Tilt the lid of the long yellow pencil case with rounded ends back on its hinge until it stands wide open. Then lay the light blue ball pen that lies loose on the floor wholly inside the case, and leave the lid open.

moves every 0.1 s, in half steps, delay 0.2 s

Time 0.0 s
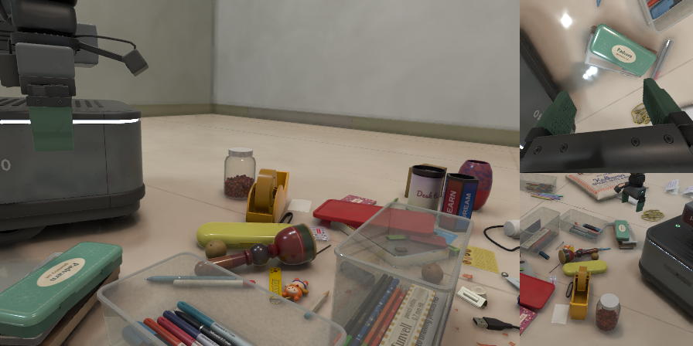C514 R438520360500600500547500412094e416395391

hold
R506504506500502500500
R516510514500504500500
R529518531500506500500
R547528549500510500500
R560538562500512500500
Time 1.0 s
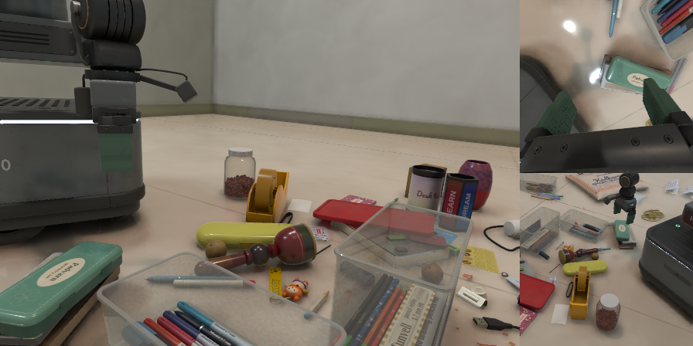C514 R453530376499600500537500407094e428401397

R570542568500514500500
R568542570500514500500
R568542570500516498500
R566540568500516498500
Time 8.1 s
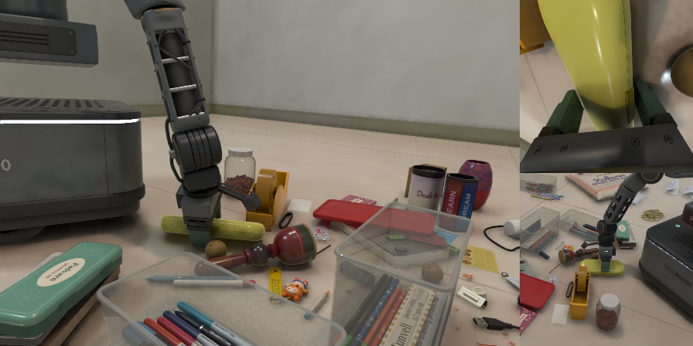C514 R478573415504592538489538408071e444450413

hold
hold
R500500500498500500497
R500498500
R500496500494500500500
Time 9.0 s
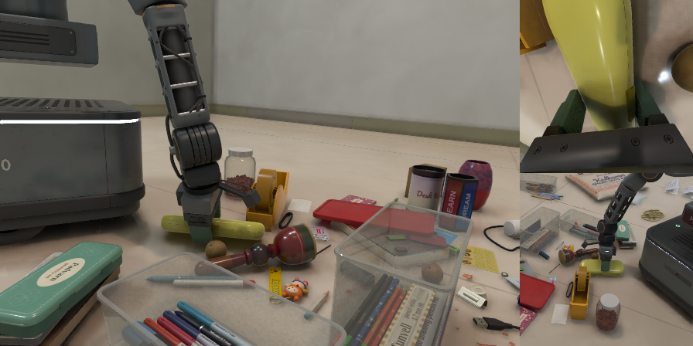C514 R478572415505593536489536407065e445448413

R500494502486500502500
R500494504484500502497
R502494506484500502500
R500496506484500504497
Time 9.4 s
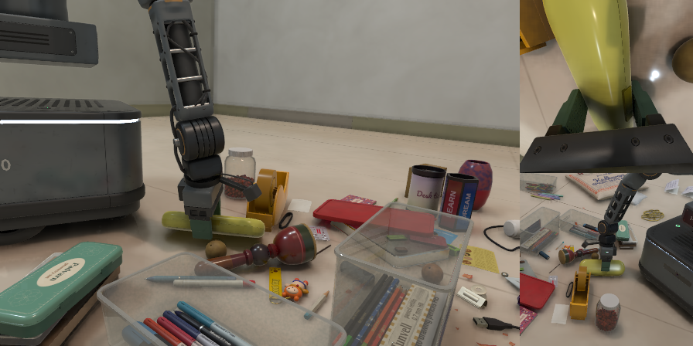C514 R478571416503596527489527404061e447444416

R500494506484500504500
R502496506484500502497
R502494508486500502500
hold
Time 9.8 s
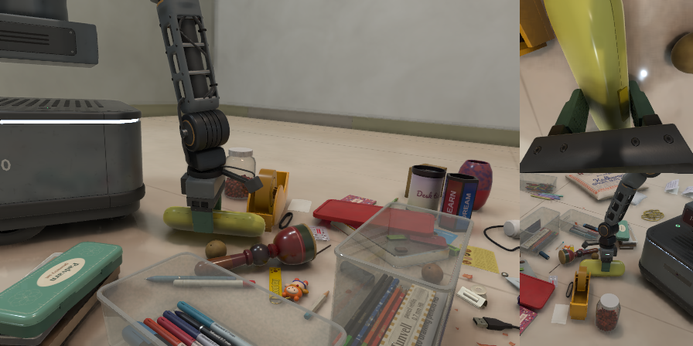C514 R478569417502599516488516402056e450441420

hold
hold
R500500500
hold
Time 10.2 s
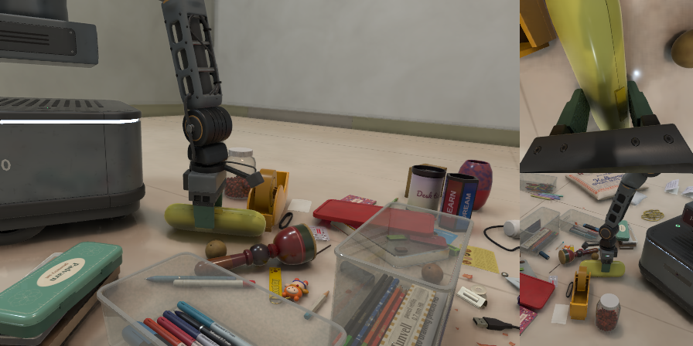C514 R479568418501600509488509401053e451439423

hold
R500498504
R502496506
R502494508
R502494510
R502494512
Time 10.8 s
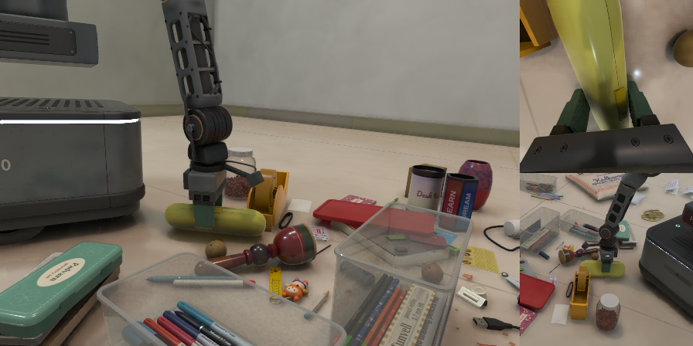C514 R479568419501600509488509401053e451439423

R502494510
R502496510
R502500510
R502504510
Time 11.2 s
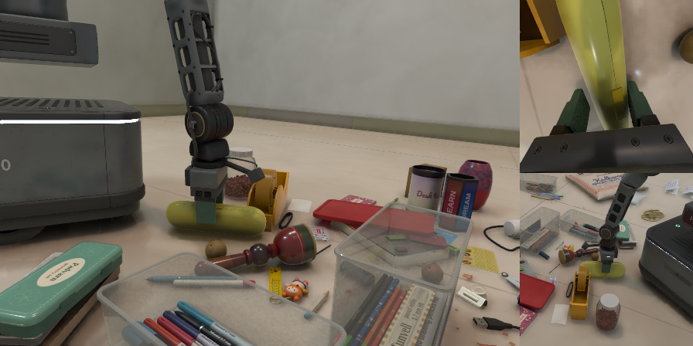C514 R479567421501600509488509401053e452437425

R500508506
R500510502
R500510502
R500512502
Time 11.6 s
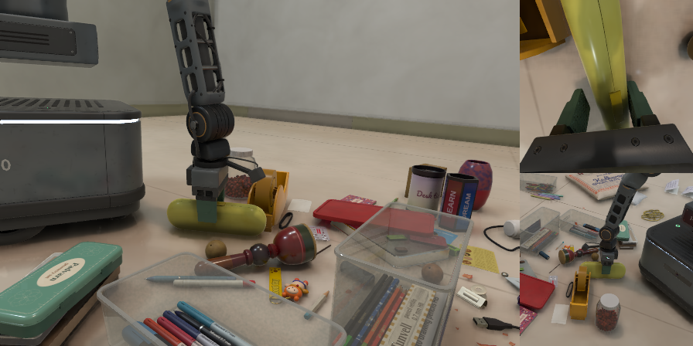C514 R479567423501600509488509401053e452438426

R500512502
R500512500
R502510500
R500510500
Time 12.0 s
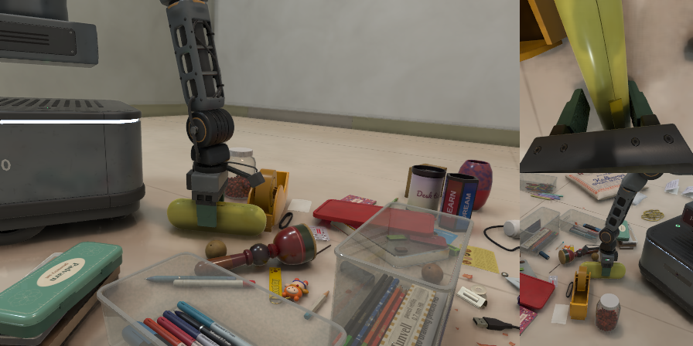C514 R479570423501600509488509401053e452440426

R500508502
R500506500
R500502500
hold
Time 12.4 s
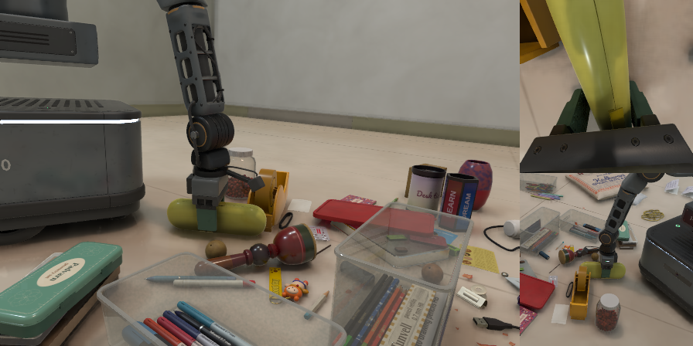C514 R479572423501600509488509401053e452442426

hold
hold
R500498500500500500497
R500494500
hold
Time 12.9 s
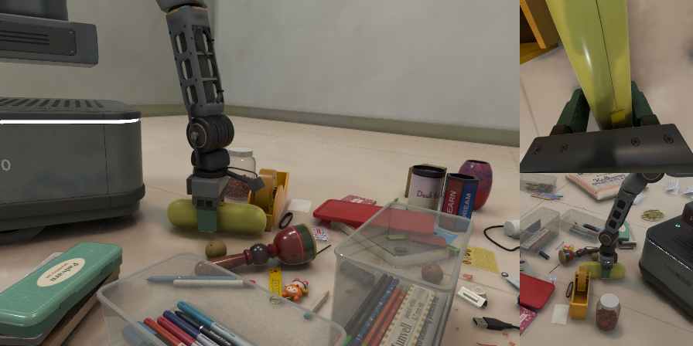C514 R479572423501600509488509401053e452443426

R502496500500500500497
R500496498498500500500
R500494498496500500497
R500492498494500500500
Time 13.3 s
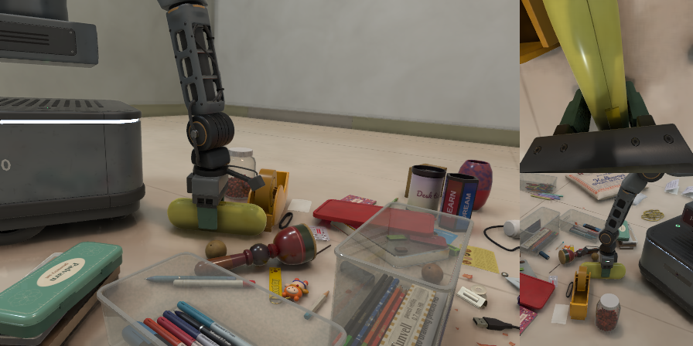C514 R479571423501600509488509401047e452442426

R498492498492500502497
R498492496492500502500
R500492496494500500497
R500492498494500500500
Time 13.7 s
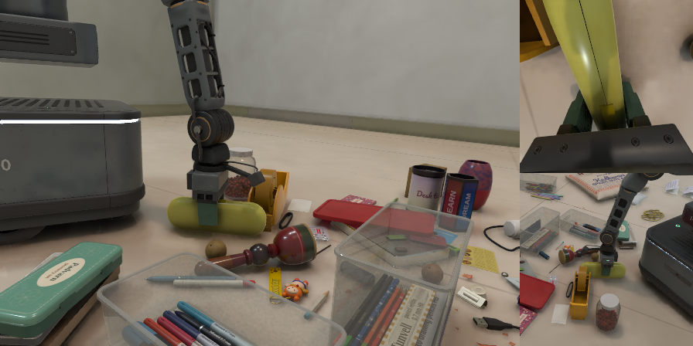C514 R479570423500600504488504401041e452440427

R500494500496500502497
R500498502498500502500
R500500500498500500497
R500500500
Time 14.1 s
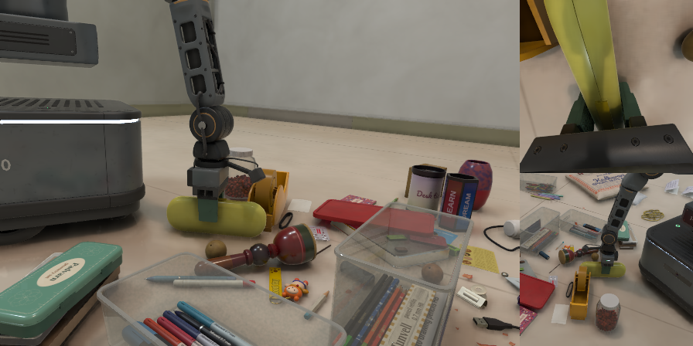C514 R479568422500600500488500401035e453438428

R500500500500500500497
hold
hold
R512498502500502500493
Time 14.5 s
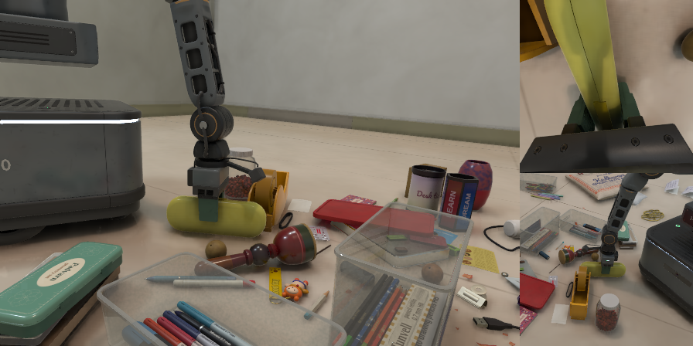C514 R479568423500600500488500401034e453438429

R528496507500504500500
R544494513500508500500
R552492518500510500504
R546492517
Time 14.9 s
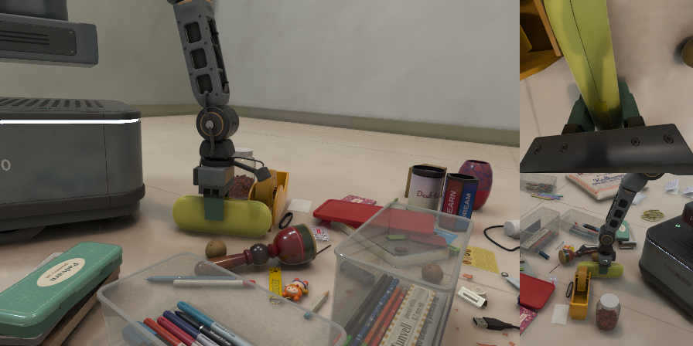C514 R483568424500600500486500401033e453439430

R532494515500504500500
R517498519
R509500522
R505500522
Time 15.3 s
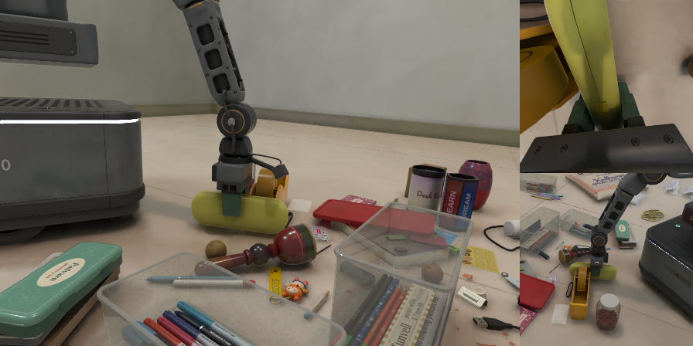C514 R492566427500600499480499402033e454441434

R503500522
R503500524
R503500522
R502500516
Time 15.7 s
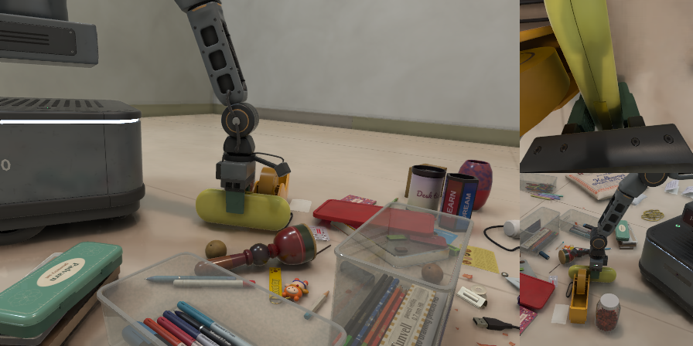C514 R493567432500600499481499402033e454441437

R498500506
R486500484502500500500
R477500459
R474498445500502500500
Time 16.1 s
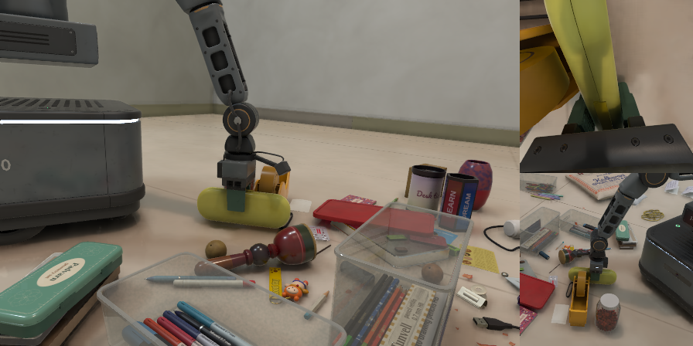C514 R493567434500600500481500402033e454441439

R474500447
R481510463
R491522480
R496526492
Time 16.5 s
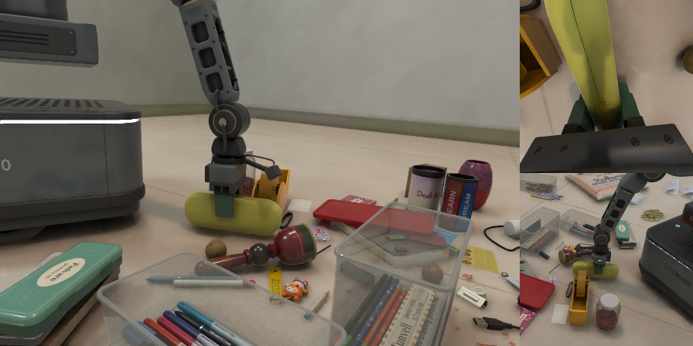C514 R488567424500600500480500402033e453440431

R498528498500502500500
R498530500
hold
hold
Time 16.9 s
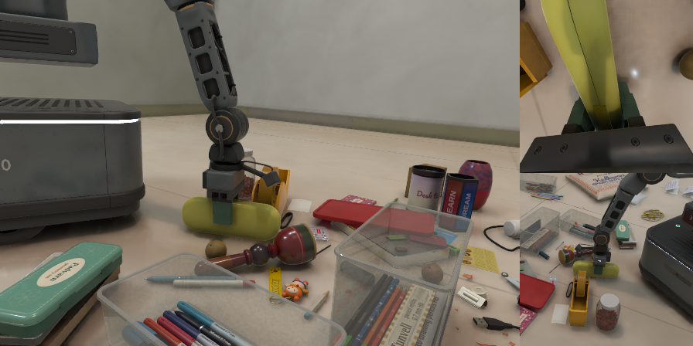C514 R487570422500600500480500402034e452443430

hold
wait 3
R494510500
hold
R494510500500500500510
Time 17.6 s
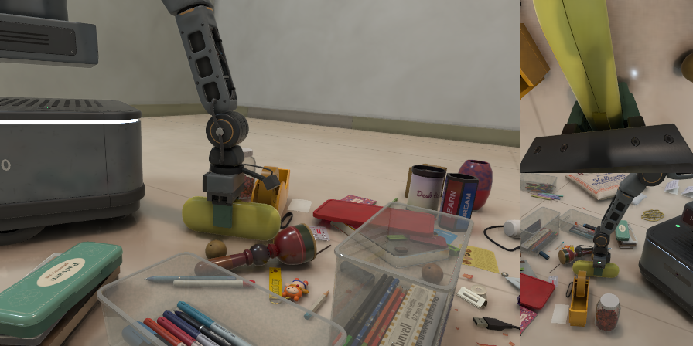C514 R487571422500600500480500402033e452444430

R496506500500500500503
R496502500
R496500502
R500498500498500500500
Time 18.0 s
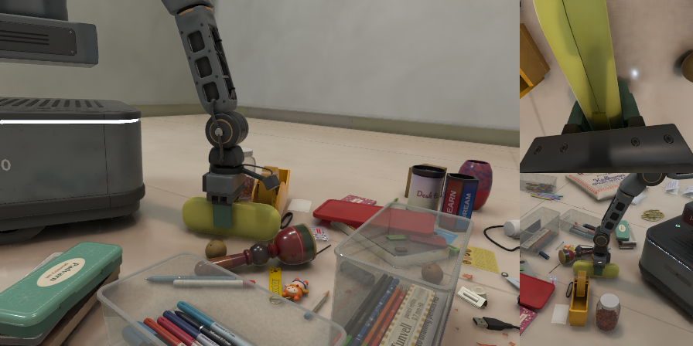C514 R487571422501600501479501402033e452444429

R500498500
R502496500
R508486498
R514474496
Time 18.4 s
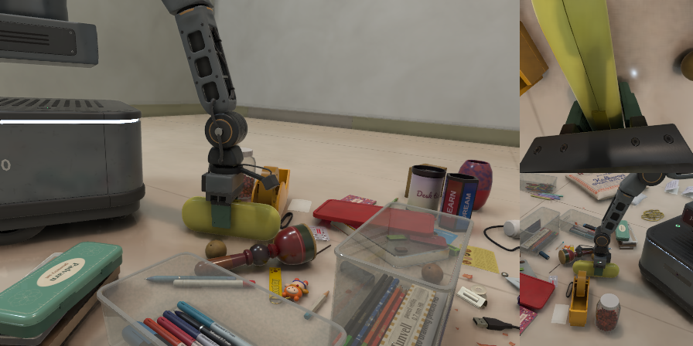C514 R487571422500600500480500402036e452444430

R520462495
R526454495
R524460495
R518468495
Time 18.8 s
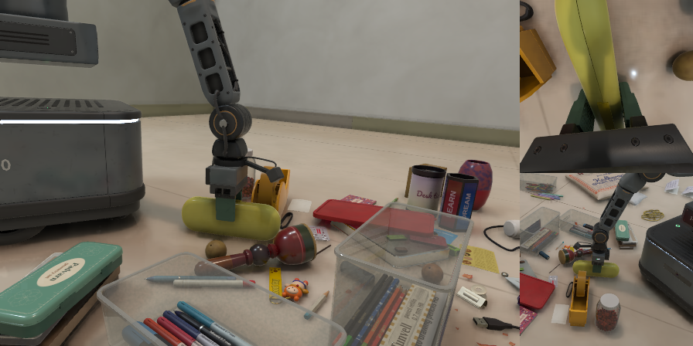C514 R489566421500600500480500402036e453440430

R510482496
hold
hold
hold
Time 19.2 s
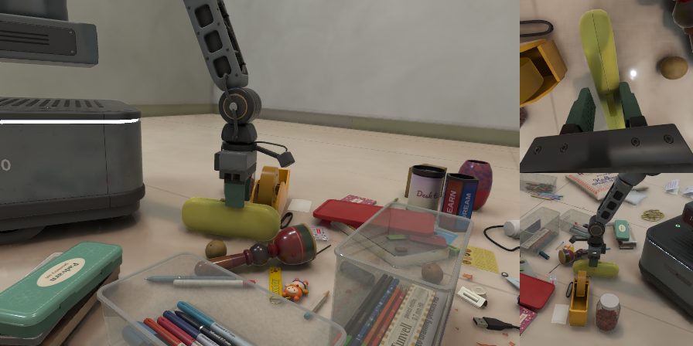C514 R493559420500600500479500402036e453435429

R500500500500500500474
hold
hold
hold
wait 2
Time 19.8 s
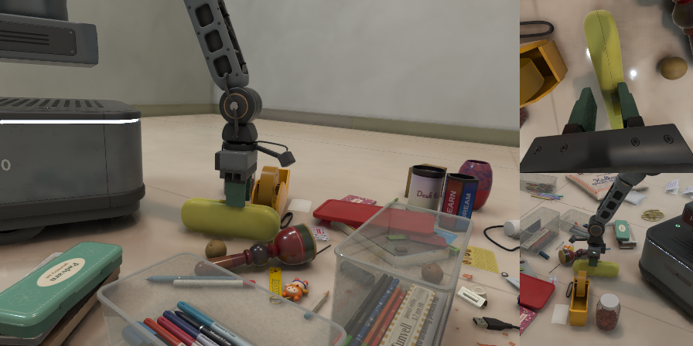C514 R494559420500600500479500402028e453435429

hold
hold
R500502502
R500506502
hold
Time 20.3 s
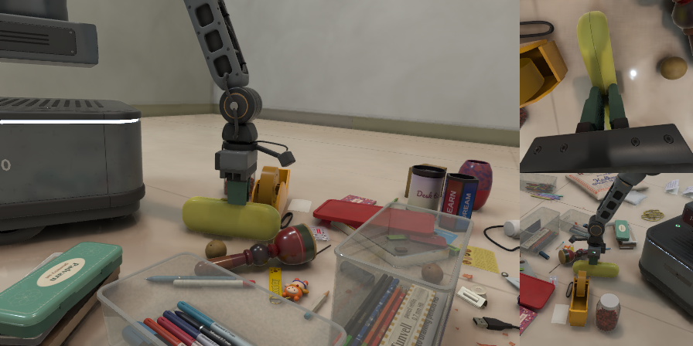C514 R494559420500600500480500402011e453435429

hold
R502506514500500494526
R505504526498500488500
R503504520496500486500
R500504510496500488500
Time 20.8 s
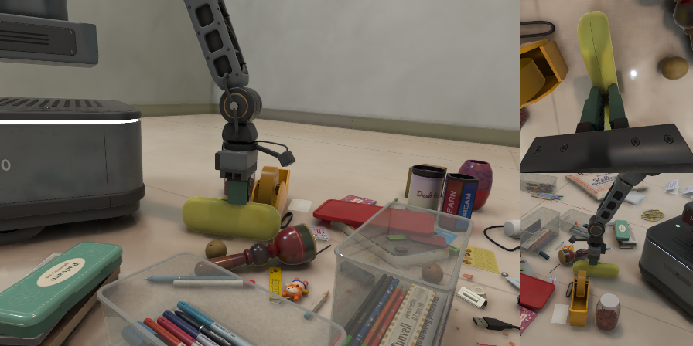C514 R494559421502600500479500402011e453434430

R498506502498500490500
R498508502
R498516502500500496500
R496524502
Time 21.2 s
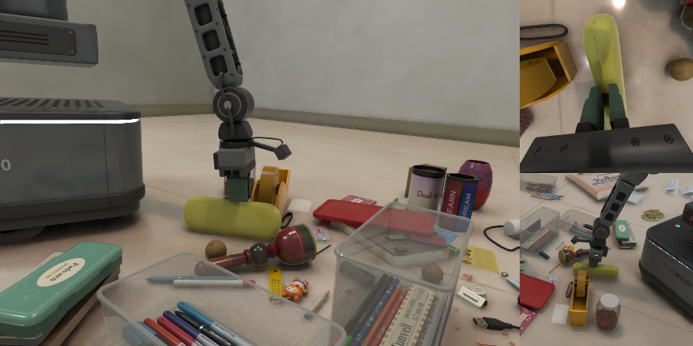C514 R494558424510599498480500402011e454432432

R494532502
R494538502
R494538504
R494538506
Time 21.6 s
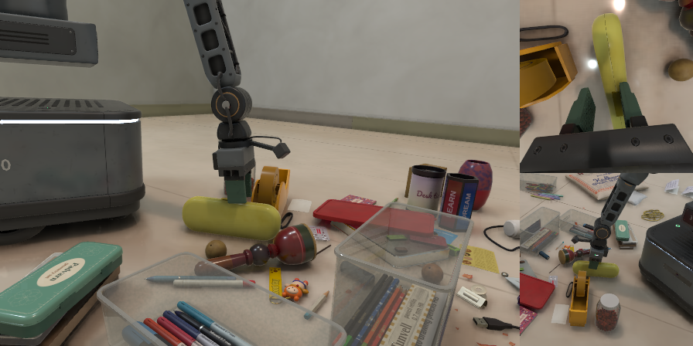C514 R494558424512599497479499402037e454432432

hold
hold
R494538510504494496500
R492540510504488492500
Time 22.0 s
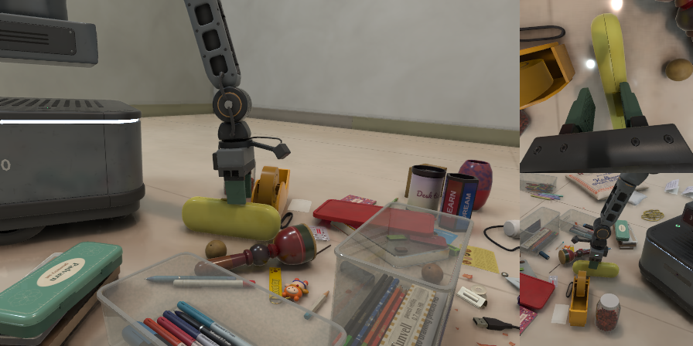C514 R494558423511599495479498402037e454432432

R492540512504486490500
R492540512504486492500
R492540512504486492500
R492540512504486492500
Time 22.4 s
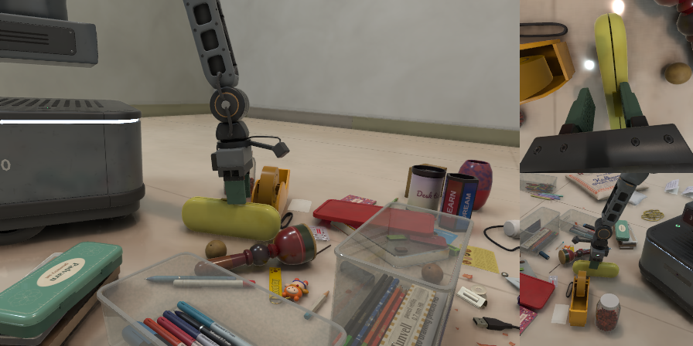C514 R494558423514599495485497401038e454432432

R492540512502486494500
R494540512502486498500
hold
R498538510506498502500
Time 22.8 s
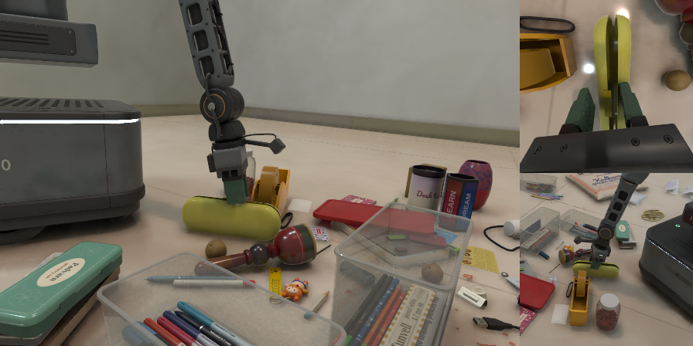C514 R493558424520598496495497400038e454430431

hold
hold
hold
R500530510506502504500
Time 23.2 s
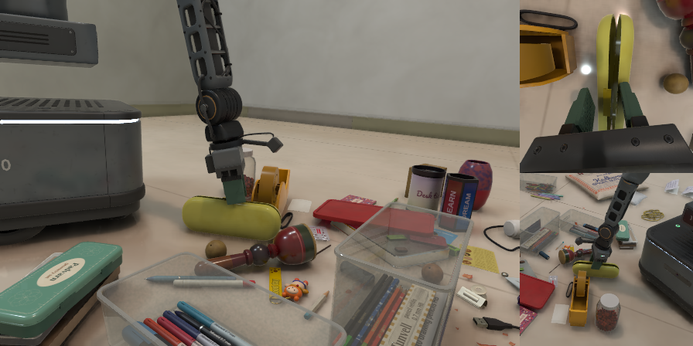C514 R493558424522597496499496400038e454430432

R500520510504500502500
R500514506
R508508502502502500500
R510506500506508502500
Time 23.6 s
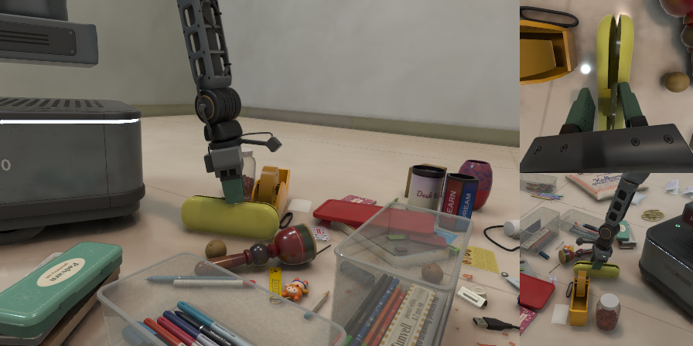C514 R492558425522598496500495400037e454430432

R510506498506512506500
R510504494506514508500
R510504494504516508500
R508506496506520514500
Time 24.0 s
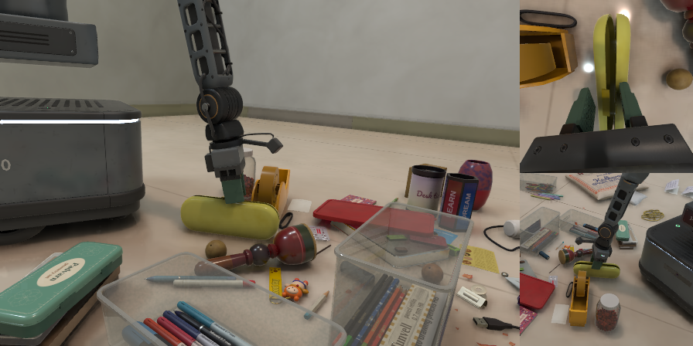C514 R492558424520598497496498400037e454430431

R504506496505522520500
R500506492503514520500
R498504490503506518500
R498500490
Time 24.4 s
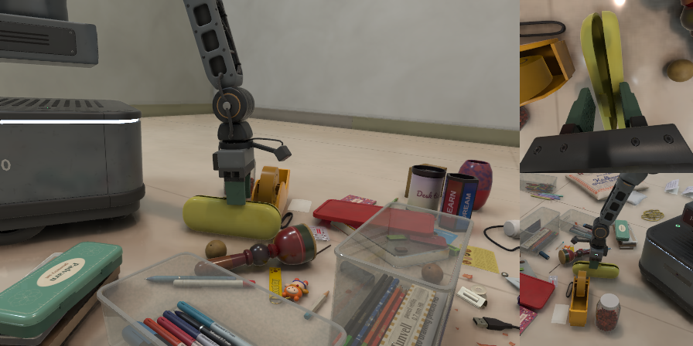C514 R494559423506600498481500402037e454433431

R498498490
hold
hold
hold
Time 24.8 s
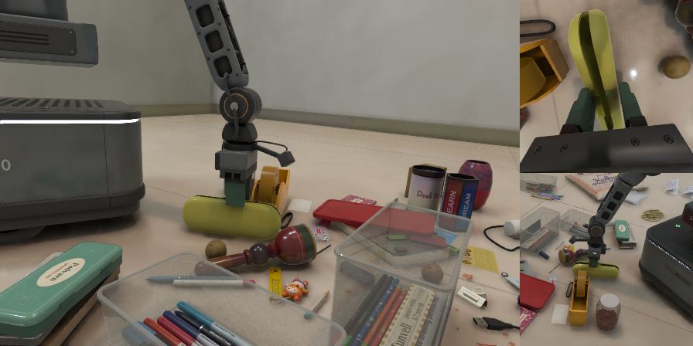C514 R493559421500600500479500402037e453435430

R500500500500500500483
hold
hold
hold
hold
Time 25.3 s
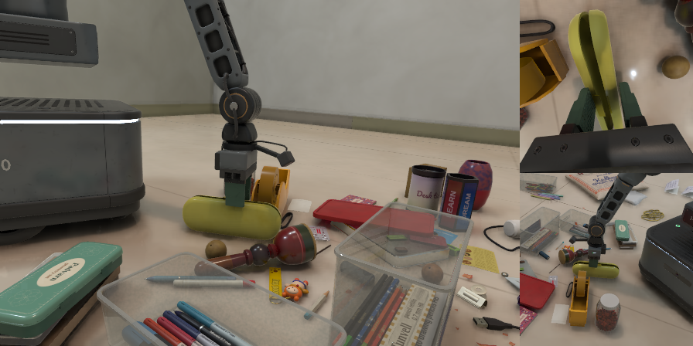C514 R493559421500600500479500402032e453435430

hold
R500504500
R500508500
R500514502498500502500
R498520502496500502500
R498522502
